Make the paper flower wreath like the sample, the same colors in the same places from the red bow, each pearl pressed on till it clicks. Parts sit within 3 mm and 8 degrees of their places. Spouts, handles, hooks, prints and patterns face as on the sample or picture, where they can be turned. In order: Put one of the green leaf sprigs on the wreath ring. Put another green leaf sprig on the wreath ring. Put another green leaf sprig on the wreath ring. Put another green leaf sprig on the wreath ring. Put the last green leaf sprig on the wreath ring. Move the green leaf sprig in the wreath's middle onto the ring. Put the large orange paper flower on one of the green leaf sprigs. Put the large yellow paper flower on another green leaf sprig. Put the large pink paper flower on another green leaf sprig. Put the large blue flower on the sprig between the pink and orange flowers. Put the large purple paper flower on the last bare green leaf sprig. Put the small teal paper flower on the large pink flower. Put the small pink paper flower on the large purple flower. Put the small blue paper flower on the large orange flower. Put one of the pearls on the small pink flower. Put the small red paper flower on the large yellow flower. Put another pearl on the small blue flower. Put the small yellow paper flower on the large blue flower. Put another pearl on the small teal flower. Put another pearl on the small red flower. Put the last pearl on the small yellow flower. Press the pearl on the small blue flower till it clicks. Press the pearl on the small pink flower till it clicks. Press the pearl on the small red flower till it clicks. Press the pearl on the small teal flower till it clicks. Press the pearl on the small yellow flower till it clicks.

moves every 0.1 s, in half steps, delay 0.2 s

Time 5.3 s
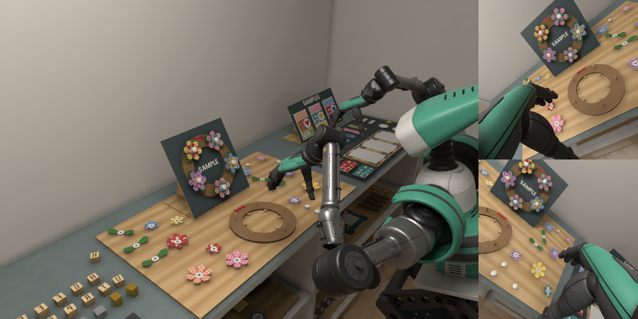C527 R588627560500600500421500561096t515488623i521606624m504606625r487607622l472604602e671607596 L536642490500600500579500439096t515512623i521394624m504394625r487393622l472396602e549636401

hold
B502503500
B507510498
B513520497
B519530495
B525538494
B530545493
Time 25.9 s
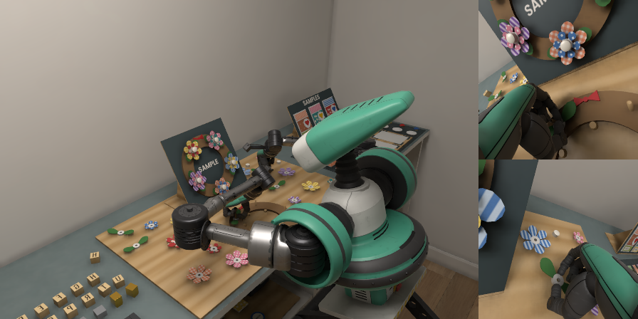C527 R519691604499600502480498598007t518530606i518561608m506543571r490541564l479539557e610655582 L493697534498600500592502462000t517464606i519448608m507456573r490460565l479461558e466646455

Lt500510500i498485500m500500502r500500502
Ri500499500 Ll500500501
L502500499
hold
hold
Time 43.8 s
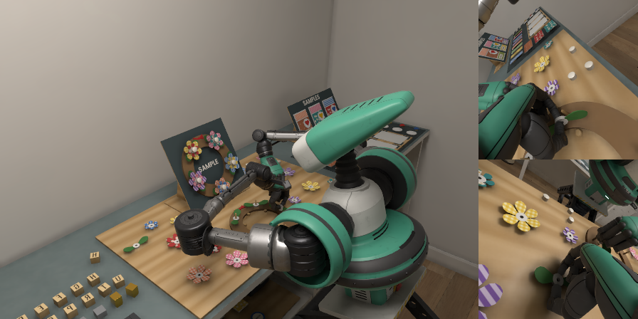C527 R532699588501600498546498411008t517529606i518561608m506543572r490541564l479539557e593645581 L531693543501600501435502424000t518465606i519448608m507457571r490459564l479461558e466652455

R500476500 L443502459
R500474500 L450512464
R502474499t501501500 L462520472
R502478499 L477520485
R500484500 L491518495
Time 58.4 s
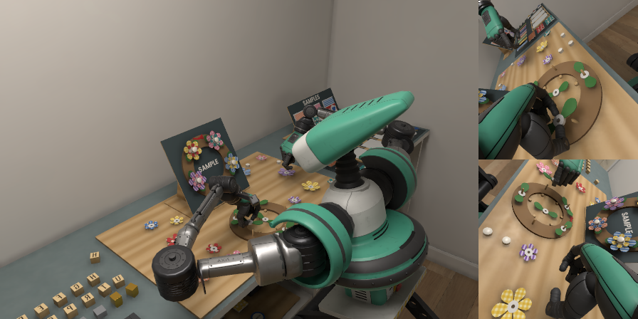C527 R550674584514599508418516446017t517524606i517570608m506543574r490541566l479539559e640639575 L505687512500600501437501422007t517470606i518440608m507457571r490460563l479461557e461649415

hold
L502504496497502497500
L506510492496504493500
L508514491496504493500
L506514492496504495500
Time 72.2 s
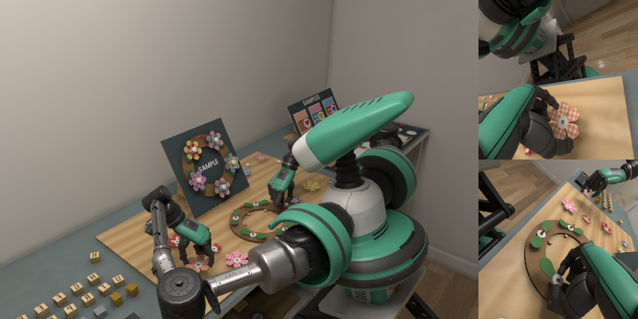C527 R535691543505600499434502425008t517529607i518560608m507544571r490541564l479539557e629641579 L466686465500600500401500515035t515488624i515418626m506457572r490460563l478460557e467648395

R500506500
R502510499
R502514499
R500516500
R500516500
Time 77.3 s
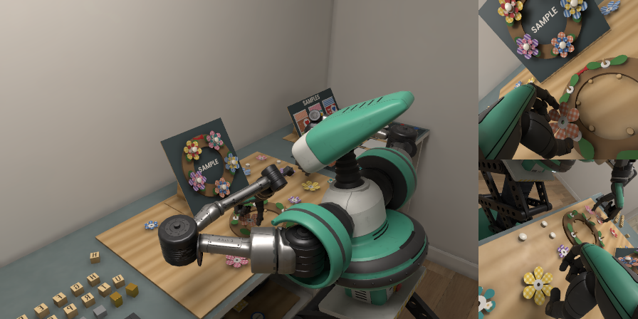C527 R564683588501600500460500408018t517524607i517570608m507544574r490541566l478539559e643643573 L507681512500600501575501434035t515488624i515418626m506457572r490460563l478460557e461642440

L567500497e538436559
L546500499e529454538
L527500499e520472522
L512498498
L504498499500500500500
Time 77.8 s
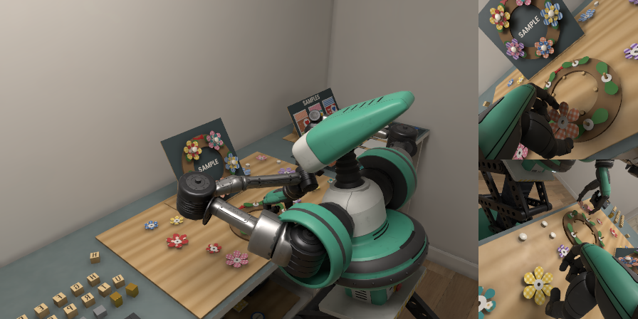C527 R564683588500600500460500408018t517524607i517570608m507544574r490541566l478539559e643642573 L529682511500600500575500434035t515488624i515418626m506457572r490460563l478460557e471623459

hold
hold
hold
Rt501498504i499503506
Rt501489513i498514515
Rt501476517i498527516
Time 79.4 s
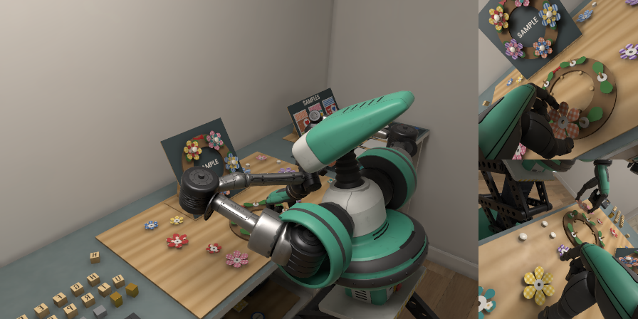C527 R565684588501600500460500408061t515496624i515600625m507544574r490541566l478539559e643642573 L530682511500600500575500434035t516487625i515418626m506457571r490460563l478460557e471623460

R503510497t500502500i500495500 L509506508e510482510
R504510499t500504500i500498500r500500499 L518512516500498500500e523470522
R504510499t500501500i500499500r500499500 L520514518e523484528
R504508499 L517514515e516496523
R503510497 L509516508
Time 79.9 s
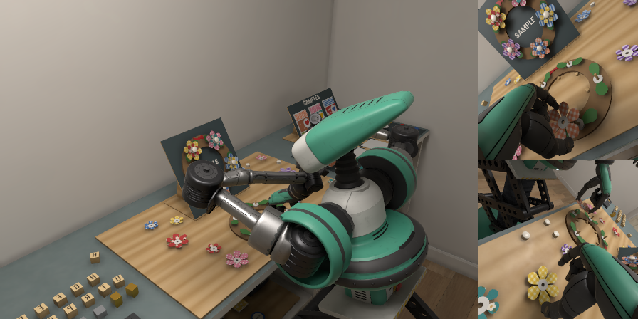C527 R566687588500600500460500408045t515507624i515589625m507544574r490540566l478539559e644642572 L533684514499600500576500434035t516487625i515418626m506457571r490460563l479460556e475619464

R502508499 L504512505
R503510497 L501510502
R502510499r500501500 L500508500
R502510499 L500510500t499497500
R502512499500498500500 L500512500
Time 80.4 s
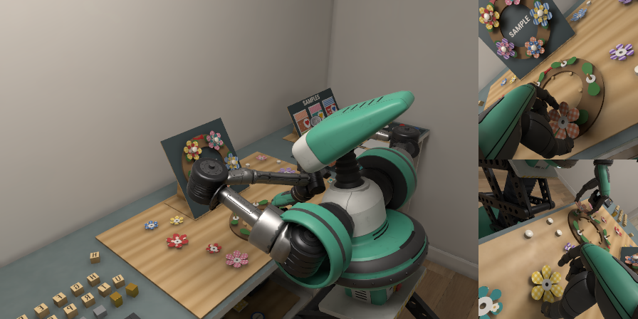C527 R566689587500600500460500408045t515506624i515588626m507544574r490540566l478539559e645643572 L534687515500600500576500434035t516487625i515418626m506457571r490460563l479460556e476620466

R500518500 L500514500
R500522500 L500514497
R500520500 L500512497
R500512500 L500508500
R500506500 L500504500
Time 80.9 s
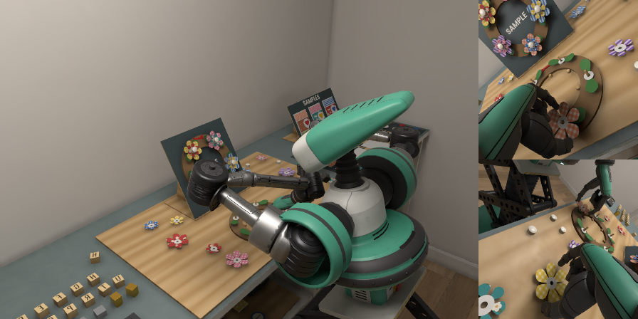C527 R566695587500600500461500408045t515506624i515588626m507544574r490541566l478539559e645643572 L534691515500600500576500435035t515487625i515418626m506457571r490460563l479460556e476622467

hold
hold
Rt500502500i500498500 Lt500498500i500502500
Rt500505500i500496500 Lt500499500i500501500
Ri500496500 Lt500501500i500499500
Rt500504500i500495500 Lt500501500i500498500
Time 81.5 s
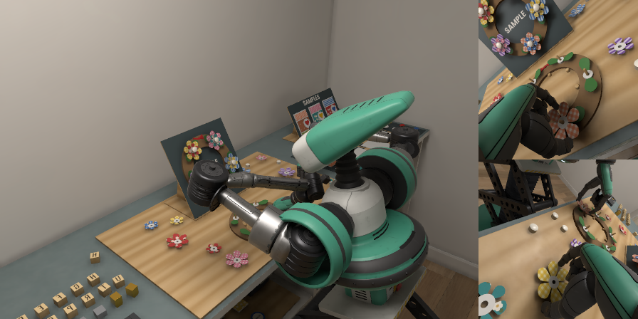C527 R566695587500600500461500408044t515506624i515587625m507544574r490541566l478539559e645644572 L534691515500600500576500434035t515487625i515418626m506457571r490460563l479460556e476622468

Rt500504500i500495500 Lt500502500i500498500
Rt500502500i500497500r500500499 L500500500t500503500i500497500
Rt500503500i500498500m500500498r500500498l501500499 Lt500505500i500497500
Ri500498500r500500497l501500498 Li500497500m500500502r500500501l500500501
Rt500503500m500500497 Lm500500503r500500502l500500502
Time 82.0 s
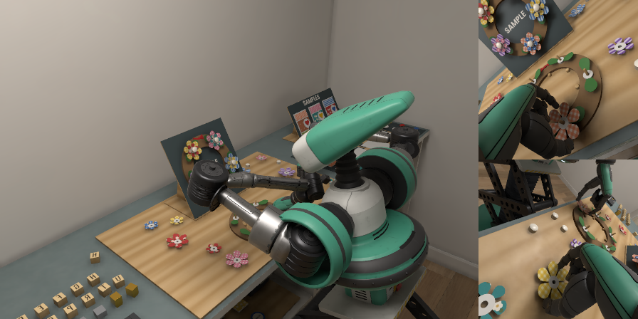C527 R566695587500600500461500408036t515511624i515582626m507544574r490541566l478539559e645644572 L534692515500600500576500434040t515491625i515415626m506457571r490460563l479460556e476622468

Ri500497500l500500498
Rr500500499 Lr500500502
Ll500501501
Rt500503500 Lm500500501r500500501
L500498500
L500490500
R500498500 L500480500t500501500i500499500
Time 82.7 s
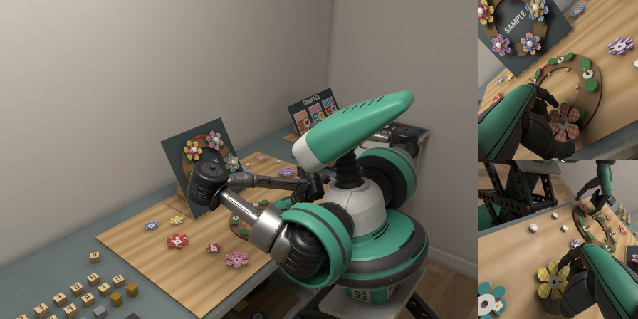C527 R566695587500600500461500408035t515512624i515581626m507544571r490540563l479539557e645644572 L534692515500600500576500434044t515494625i515413626m506457574r490460566l478461559e476622468

R502492499 L497468500500510500500
R500484497 L492460499500520500500
R499468498 L480464498500532500500
R495454497500502500500 L466472499500542500500
R481450487 L453480499500550500500e451514395
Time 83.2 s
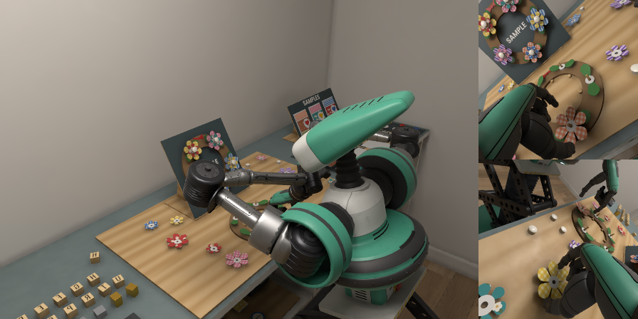C527 R566693587500600500461500408035t515512624i515581626m507544571r490540563l479539557e645643572 L533684515500600500568500427045t515494625i515412626m506457574r490460566l478461559e474620463

R465454477500504500500 L445486499500556500500e458520382
R444466463500504500500 L440492500500558500500
R425478453500506500500 L440496500500558500500
R416490445500506500500e454486522 L439498498500558500500
R412496443500506500500 L441498497500558500500
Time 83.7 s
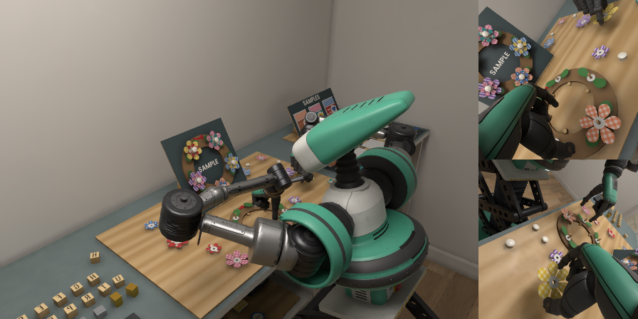C527 R557682581500600500458500409035t515512624i515581626m507544571r490540563l479539557e641642574 L519680515500600500525500403045t515494625i515412626m506457574r490460566l478461559e463624436

R411500441500506500500 L441500491500558500500
R411502441500506503500 L443500484500560500500
R411500441500506503500e433486516 L447500476500560500500
R411500441498506501500 L452500469501558502500
R412500443501506502500 L462500459501558502500
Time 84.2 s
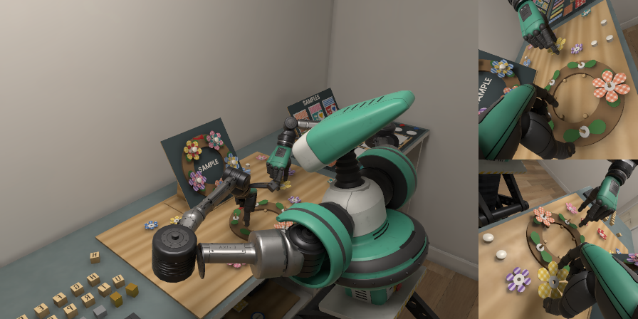C527 R530681564501600500452500412035t515512624i515581626m507544571r490540563l479539557e621638581 L502680512500600499466499406045t515494625i515412626m506457574r490460566l478461559e462635412

R411502441501506502500 L471500452500560500500
R411502441500506503500e416488499 L483500444500560500500
R411500441498506501500 L490500441500560500500
R413500444501506502500 L495502440498560501500
R416502447501506502500 L499504442498558501500e502502493
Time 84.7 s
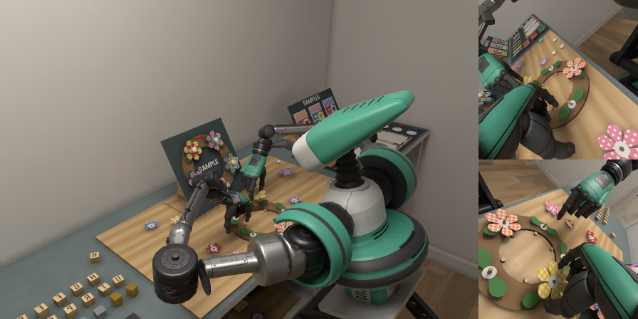C527 R508681549501600500448500415035t515512624i515581626m507544571r490540563l479539557e603636582 L495680501500600501425500433045t515494625i515412626m506457574r490460566l478461559e463640405

R427502454500506503500e430492480 L499510444498558501500e500500497
R441500463 L498516447498556501500
R461498475501504502500 L500520459497548500500
R477502485 L502524470498538501500
R489500496 L501520486498528501500
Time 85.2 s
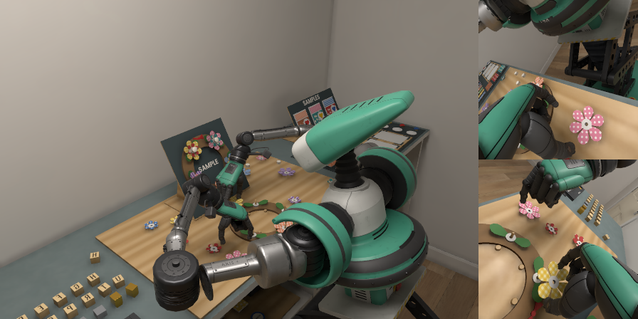C527 R488681536501600500444501417035t515512624i515581626m507544571r490540563l479539557e580634577 L494683485500600501401501484045t515494625i515412626m506457574r490460566l478461559e464642402

L502514496498516501500
L500506500498508501500
R502500499498500501500
hold
L502500499
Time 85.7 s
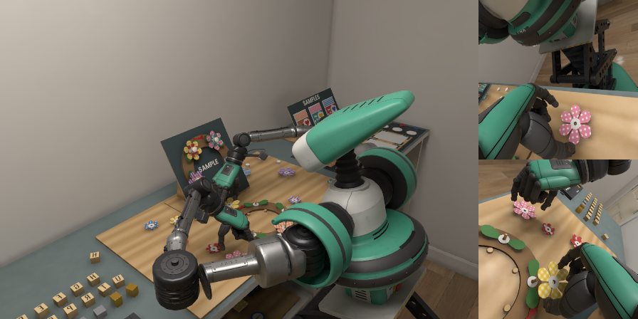C527 R487682535500600500443500418035t515512624i515581626m507544571r490540563l479539557e579634576 L494687483500600500400500498045t515494625i515412626m506457574r490460566l478461559e464643404

R502500499
R511504494
R521510488
R524516488
R521516491
R512514493500498500500
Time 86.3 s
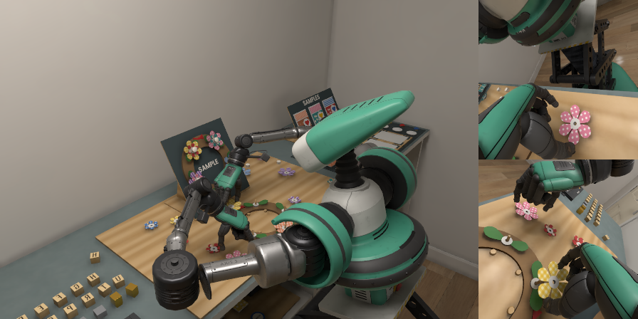C527 R489683534500600500443500418035t515512624i515581626m507544571r490540563l479539557e581634577 L494687483500600500400500498045t515494625i515412626m506457574r490460566l478461559e464643404

R505512496
R502510499 L501508494
R502508499e500496500 L501518489
R502510499 L501522489
R500510500 L501520492
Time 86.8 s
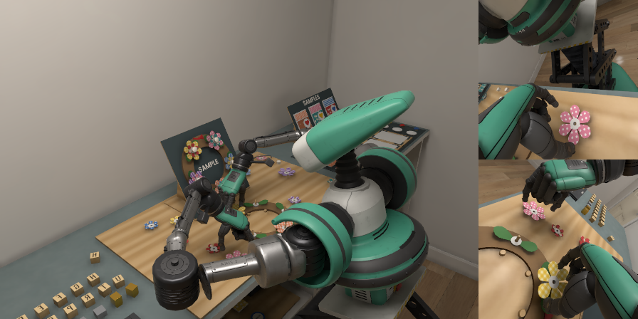C527 R492687532500600500444500417035t515512624i515581626m507544571r490540563l479539557e583636578 L494687483500600500400500498045t515494625i515412626m506457574r490460566l478461559e464643403

R500514500 L501522494
R500514500 L500524497
R500512500 L500520500
R500510500 L500514500
hold
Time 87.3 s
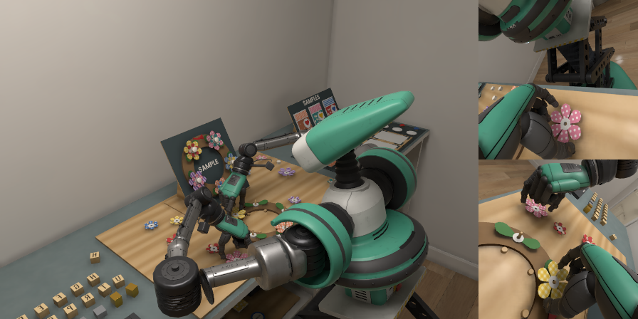C527 R492690532500600500444500417035t515512624i515581626m507544571r490540563l479539557e583637578 L494694481500600500400500498045t515494625i515412626m506457574r490460566l478461559e465645401

hold
Rt501502500i500498500 Lt500499500i500501500
Rt500501500i500499500 Lt500497500i500503500
Rt500499500i500501500
Rt500498500i500502500 Lt500497500i500503500
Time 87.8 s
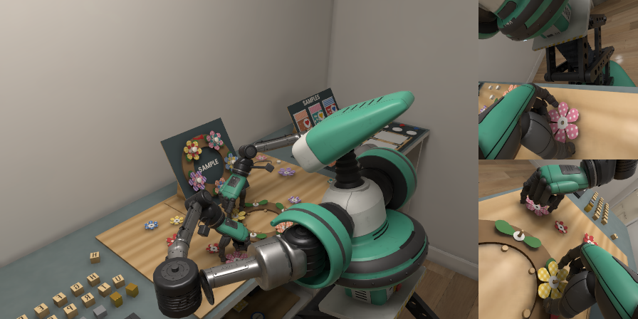C527 R492691532500600500444500417035t515512624i515581626m507544571r490540563l479539557e583637578 L494696481500600500400500498044t515494625i515413626m506457574r490460566l478461559e465646401

Rt500498500i500502500 Lt500497500i500504500
Rt500497500i500503500 Lt500497500
Rt500496500i500504500m500500501r500500501 Lt500497500i500504500
Rm500500502r500500502l500500502 Lt500497500
Rm500500503 Lt500499500m500500499
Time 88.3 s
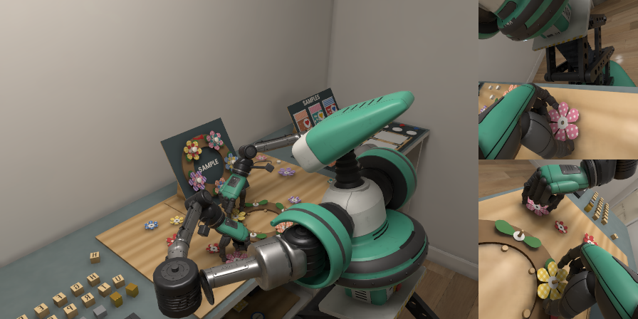C527 R492691532500600500444500417039t515510624i515584626m507544571r490540563l479539557e583637578 L494696481500600500400500498038t515490625i515418626m506457574r490460566l478461559e465646401

Rr500500502 Lm500500498r500500498l501500499
Rl500500501 Lt500498500i500503500m500500497l501499498
Lr500500498
Lm500500498r500499498
Lt500497500l500500499
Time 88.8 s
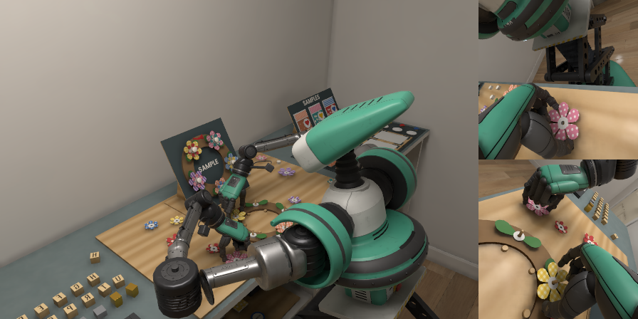C527 R492691532500600500444500417044t515507624i515587626m507544574r490540565l478539559e583637578 L494696481500600500400500498036t515489625i515419626m506457573r490460564l479461558e465646401

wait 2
R500490500 L500494500e500490500
R503478500500502500500t500499500i500501500 L500486500500498500500
R505464503500504500500 L501472502500492500500
R509456511500506500500 L501460502500484500500
R521458529500512500500 L504458507500470500500
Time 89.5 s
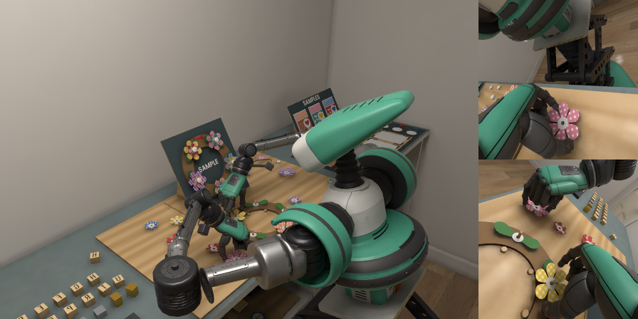C527 R492688533500600500443500418044t515506624i515587626m507544574r490540566l478539559e584635578 L494693481500600500400500497036t515489625i515419626m506457571r490459563l479460557e465644401

R538468549500516500500e557482513 L504462517500458500500
R553480568500520500500e577488515 L507468531500450500500
R561490582500522500500e588500513 L510474541500446500500
R566498588500524500500e590510509 L511482548500444500500
R566500588500526500500e589508502 L512488550502442499500
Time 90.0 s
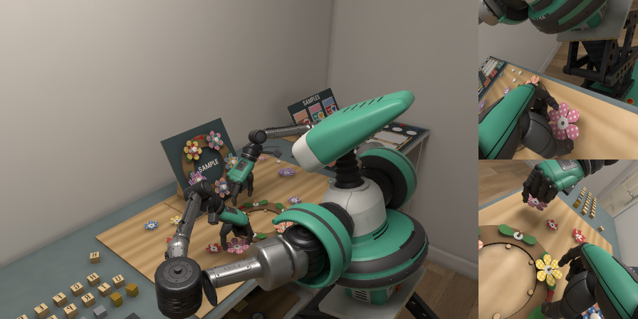C527 R501680545500600500432500427045t515506624i515588626m507544574r490540566l478539559e601633582 L495684486500600500407499462036t515489625i515419626m506457571r490459563l479460557e466642397

R566500588500526497500 L512494550502442499500
R566496588502524499500 L512496550501442502500
R566500588502524499500 L510500551500442500500
R562500589500524500500 L512500552500442500500
R552500592499524498500 L512500552501442502500e488480533
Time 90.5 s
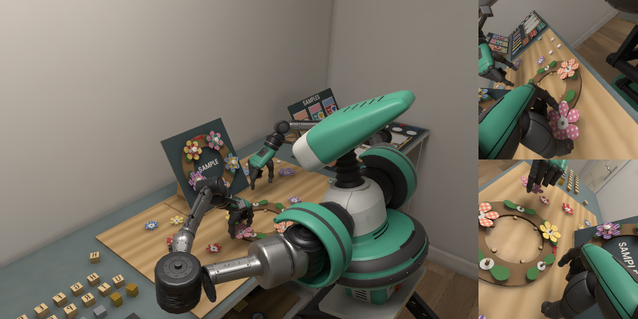C527 R520680569500600500417500445045t515506624i515588626m507544574r490540566l478539559e624636580 L498681499500600499441499420036t515489625i515419626m506457571r490459563l479460557e465639401

R538500598499524498500e529502492 L510500551501442502500
R513498598502524499500 L510500551501442502500
R487498595502524499500 L512500552501442502500
R458500588502524499500 L510502551500442500500
R436500583502524499500 L510500551500440500500
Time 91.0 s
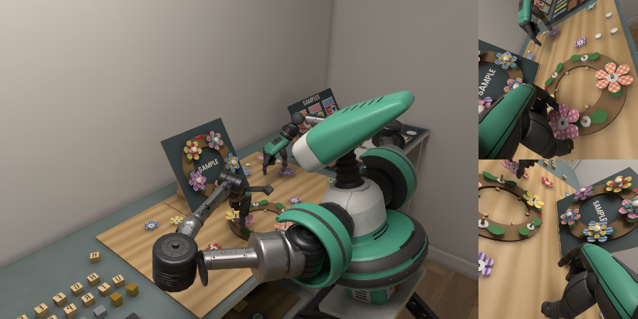C527 R529679595500600500406500465045t515506624i515588626m507544574r490540566l478539559e628637579 L501681513500600499491499400036t515489625i515419626m506457571r490459563l479460557e462634415

R423500576501524502500e413486514 L510500551501440502500
R415500567501524502500 L510500551501442502500
R414498552503524500500 L510500551503442500500e518474599
R418504533503522500500 L512500550502442499500
R433516516503518500500 L513498551500442500500
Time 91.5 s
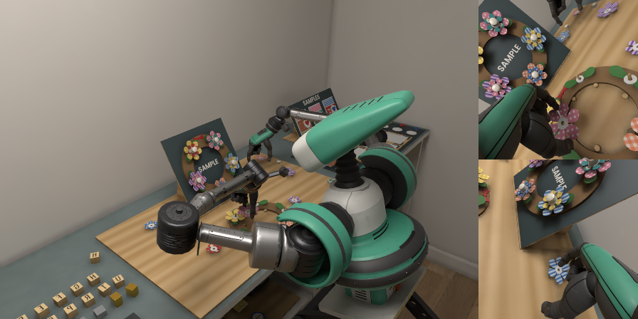C527 R513680615500600499401500485045t515506624i515588626m507544574r490540566l478539559e610635582 L504682526500600499539500408036t515489625i515419626m506457571r490459563l479460557e462630435

R451530506501514502500 L513500551500442500500
R471530503501510502500 L512500550501444502500
R489524499 L511500548501446502500e547494583
R497512497501502502500 L510498541500454500500e546494569
L508498532500462500500e537500552
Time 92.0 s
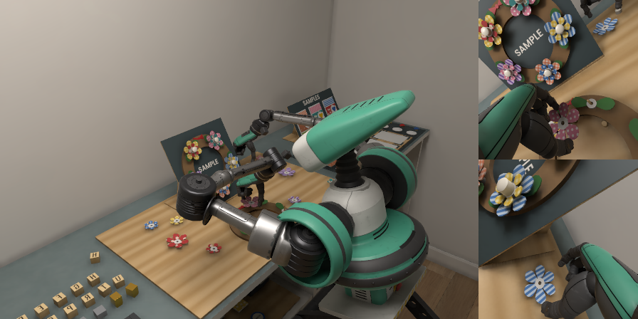C527 R498685620500600499400500501045t515506624i515588626m507544574r490540566l478539559e595637581 L507682542500600500584500446036t515489625i515419626m506457571r490459563l479460557e474626465

L505498522501474502500e528498534
L503502513501486502500e516502520
L501500504500494500500
hold
hold
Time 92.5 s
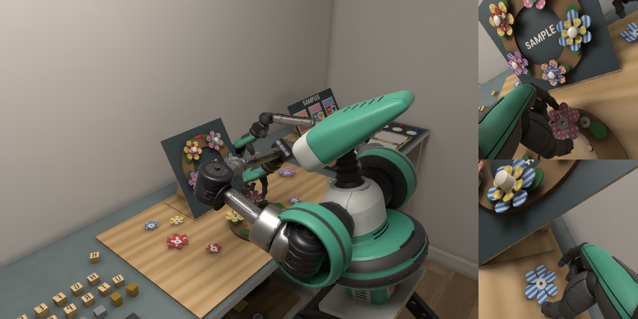C527 R498686620500600500400500502045t515506624i515588626m507544574r490540566l478539559e595637581 L509682548499600500595501470036t515489625i515419626m506457571r490459563l479460557e480626474

L504504512
L509510524
L510514525
L508514519
L504514512
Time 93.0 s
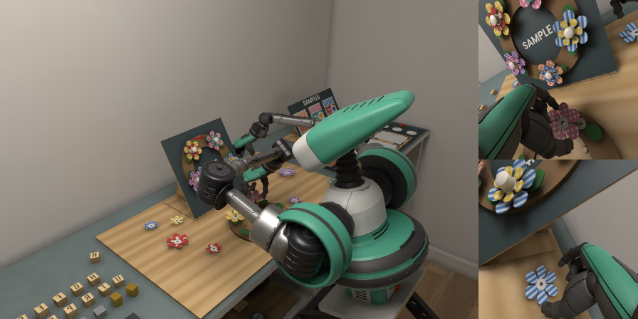C527 R498686620500600500400500502045t515506624i515588626m507544574r490540566l478539559e595637581 L510683552500600500596500471036t515489625i515419626m506457571r490459563l479460557e483627477

R500500497 L502512506
R499508493 L501510502
R500516490 L502508499
R501520489 L502510499
R501522492 L499510498
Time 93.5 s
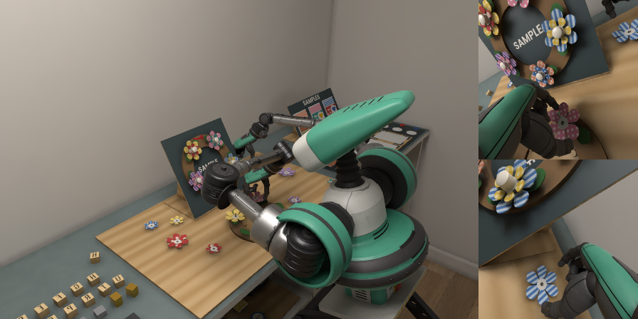C527 R498687620500600500400500502045t515506624i515588626m507544574r490540566l478539559e595637581 L511687554500600500596500470036t515489625i515419626m506457571r490459563l479460557e484629479

R502524496 L499512498
R500524500 L500514500
R500518500e496498501 L500514500500498500500
R500512500t500502500i500498500e497496500 L500510500t500498500
R500504500t500504500i500496500 Lt500499500i500501500
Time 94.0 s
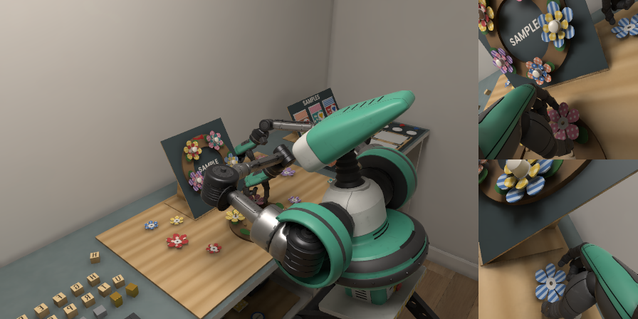C527 R498694618500600500400500501045t515506624i515588626m507544574r490540566l478539559e596639582 L511691554499600500596500471036t515489625i515419626m506457571r490459563l479460557e484631479

Lt500501500i500499500
R502500499t500504500i500496500 Lt500502500i500498500
Rt500504500i500496500 Lt500502500i500498500
Lt500503500i500497500
Lt500503500i500495500m500500501r500500501l500500501
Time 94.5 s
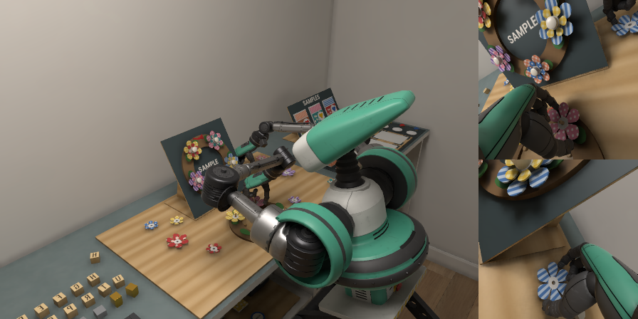C527 R498695618500600500400500502039t515509624i515584626m507544574r490540566l478539559e596639582 L511691554499600500596500471037t515490625i515418626m506457571r490459563l479460557e484631479

Ri500498500m500500499r500500499l501500499 Lm500500502r500500502l500500502
Rt500502500i500497500m500500498r500500498l501500498 Lm500500503
Rm500500497 Lr500500502
R500498500r500500498 Ll500500501
R500492500t500503500 L500490500r500501501
R500482500 L502478499500502500500
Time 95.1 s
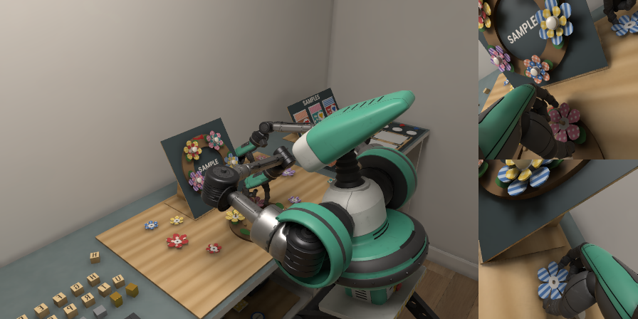C527 R498695618500600500400500502036t515512625i515581626m507544572r491540564l479539557e596639582 L511691554500600500596500471043t515493625i515413626m506457573r490459565l479460558e484631479

R502466499500492500500 L502460499500504500500m500500501
R504452499500482500500 L499444498500508500500e497466487
R514446499500470500500 L496422495500516500500
R528450500500458500500 L492406491500524500500
R547466501500452500500 L485402484500526500500
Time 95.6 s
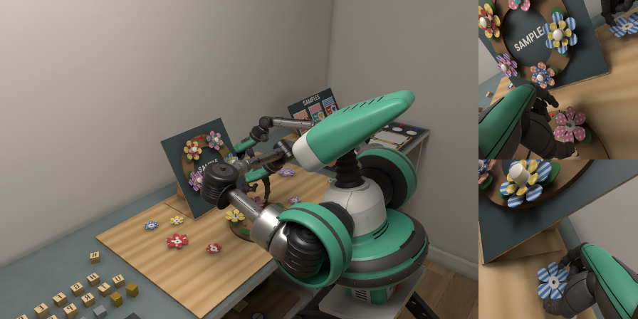C527 R499687618500600500400500492036t515512625i515581626m507544571r491540563l479539557e595637581 L510681554499600500594500467043t515493625i515413626m506457574r490460566l478460559e483625476

R562482496499448498500 L477406478500526500500
R563494479499446498500 L469420468500524500500e472470443
R557498459500446500500e529500504 L460440458500522500500e467480434
R544500441500444497500 L450464448500520500500e459498428
R534498428500440497500 L439482441499522498500e453512414
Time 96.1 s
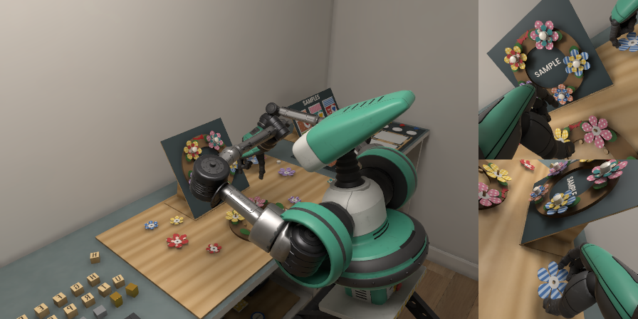C527 R512681615499600500415499448036t515512625i515581626m507544571r491540563l479539557e600638582 L504658548499600500584501445043t515493625i515413626m506457574r490460566l478460559e475617462

R526502422499440498500 L430494433499524498500e453522401
R522502420499440498500 L425498427500526500500e459526389
R520502420499440498500 L427500426500526500500
R517500419499440498500 L427500426500526500500
R518502418499440498500 L427500426498526501500
